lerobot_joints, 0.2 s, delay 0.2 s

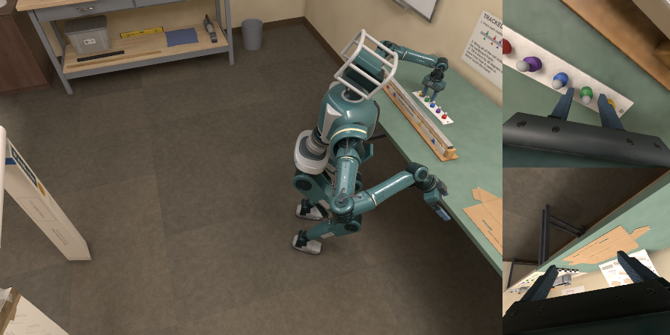R joints 116 97 -99 134 -111 70 -136, 424 -387 960, 71 -5 -70, 8 100 0, 110. L joints 112 67 -121 77 -79 81 -125, 482 486 834, 1 0 -100, -74 67 -1, 44. Torso joints 263. Base. Camera -92 -1332 2086, -17 65 -74, 97 23 -3
{"right_j1.pos": 116.3, "right_j2.pos": 97.0, "right_j3.pos": -99.2, "right_j4.pos": 133.5, "right_j5.pos": -111.3, "right_j6.pos": 70.1, "right_j7.pos": -136.0, "right_grip.pos": 100, "left_j1.pos": 111.9, "left_j2.pos": 66.6, "left_j3.pos": -120.7, "left_j4.pos": 77.3, "left_j5.pos": -79.1, "left_j6.pos": 81.4, "left_j7.pos": -124.6, "left_grip.pos": 40, "t1.pos": 263.3, "forward.pos": 0.0, "left.pos": 0.0, "turn_left.pos": 0.0}

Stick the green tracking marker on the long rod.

{"right_j1.pos": 116.3, "right_j2.pos": 97.0, "right_j3.pos": -99.3, "right_j4.pos": 133.6, "right_j5.pos": -111.3, "right_j6.pos": 70.1, "right_j7.pos": -136.0, "right_grip.pos": 100, "left_j1.pos": 112.0, "left_j2.pos": 66.4, "left_j3.pos": -121.6, "left_j4.pos": 77.3, "left_j5.pos": -78.8, "left_j6.pos": 80.6, "left_j7.pos": -124.7, "left_grip.pos": 40, "t1.pos": 263.2, "forward.pos": -0.1, "left.pos": 0.1, "turn_left.pos": 0.0}
